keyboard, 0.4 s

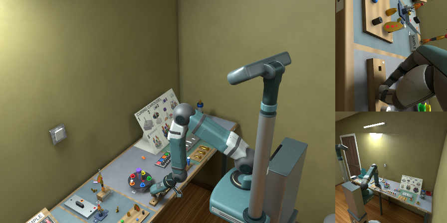R -109 1285 1285, -5 91 42, -99 0 -12, 2, tips 16 34 124, 16 58 126, 6 44 72. Base. Camera 1317, -2 51 86, 100 4 0

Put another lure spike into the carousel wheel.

> a4 r24 w3 x1 middle 0 0 -3
